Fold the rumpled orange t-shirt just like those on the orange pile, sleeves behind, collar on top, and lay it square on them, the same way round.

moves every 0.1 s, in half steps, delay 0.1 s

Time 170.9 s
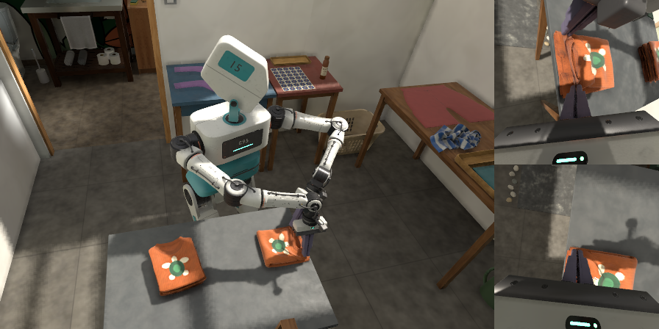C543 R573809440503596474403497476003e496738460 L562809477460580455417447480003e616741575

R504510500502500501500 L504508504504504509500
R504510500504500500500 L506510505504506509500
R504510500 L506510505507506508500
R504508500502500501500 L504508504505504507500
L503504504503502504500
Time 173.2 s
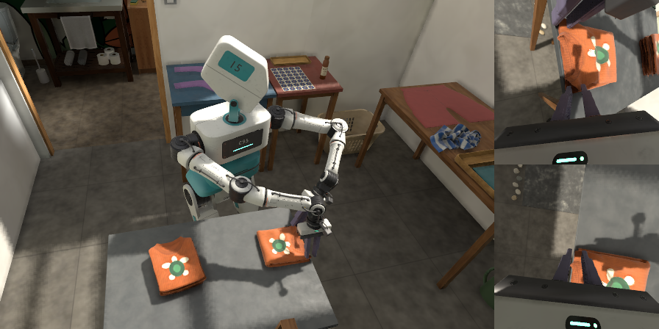C543 R579811441506598479403501476024e501739466 L566811479453581465419444480023e616742575

R510500503501500494500 L513500504502502496500
R508500502 L516500504503502495503
R508500502502500496500 L513502504
R506500501503500495500 L513500504502500496500
R503500499503500495503 L516500504503500495505
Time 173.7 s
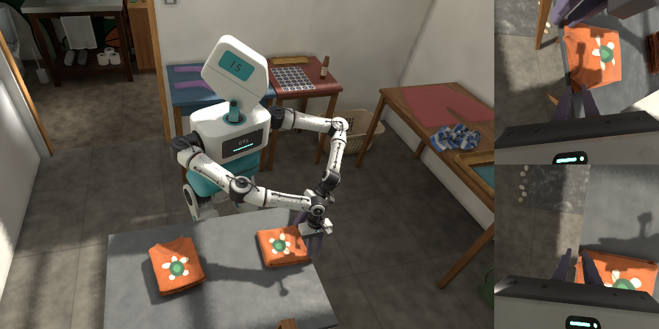C543 R582811441511598481403506476027e500740466 L570812481456583467417448480023e616740575

R501496503502502496500 L516496504
R499490502501506498504 L518492504503502499500
R497480501501506498500e492484489 L520486505504502497500
R495472502501504498500e494478486 L521480504
R493464501500506500500 L523474503503500499500
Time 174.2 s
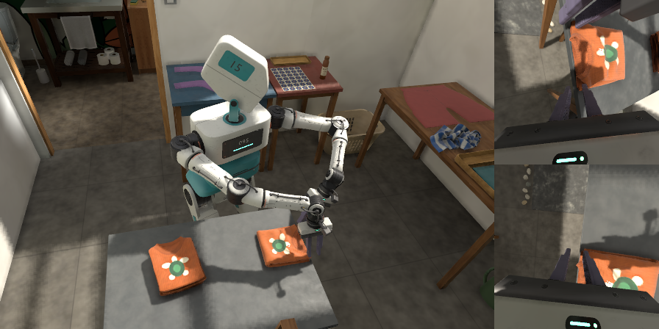C543 R582809442513597482403510479031e498738463 L574810482458586469415451479028e616739575

R490462502500506500503 L525472504503502499504
R489458504501506498500 L523470503503502499500
R487460503 L523470503504500497500
R493474501502502501500 L514482503
R497492501502502501500
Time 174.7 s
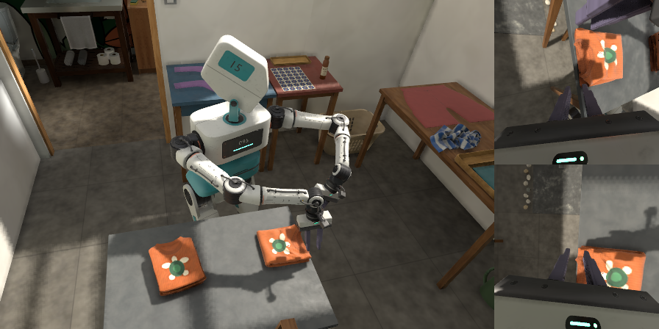C543 R579798442514597481402511484034e495733458 L581802483459587472414453479032e617736576

L501500498
hold
hold
hold
R476490499501508498503 L492500498500502500496
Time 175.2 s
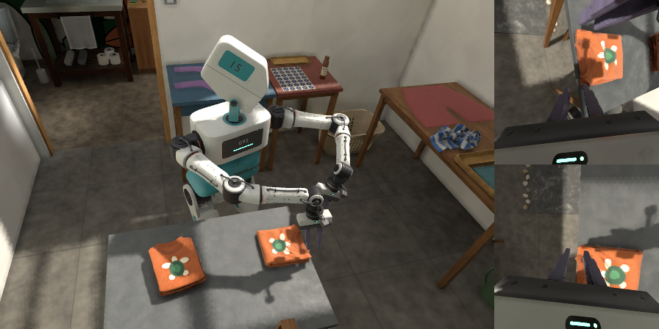C543 R579797442513597482402511485034e495732458 L582801483459587472414453478032e617736576

R454478497502518496504 L487502496501502498491
R446474496503522495500 L483500494504500497500
R449476499502522496506 L483500494504500497486
R451478500502522496500e453482468 L483502494504502497500
R453480504502522496500e458486472 L483500494504502497496e499492479
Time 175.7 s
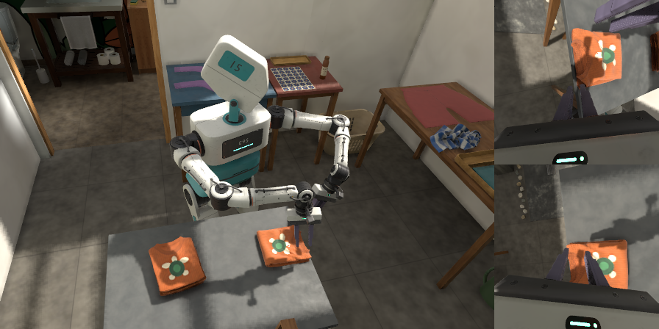C543 R567792442514597481401515502040e484730449 L578801481461588474413455478018e617735573

R457486505504522497500e466496479 L483500494
R461490507504522497500e469500482 L483500494503502499496
R462496508504524496500e466496483 L483502494503502499500
R464498509503526495504e470500485 L481502493504500497500
R467496513503526495500 L479500492504500497500
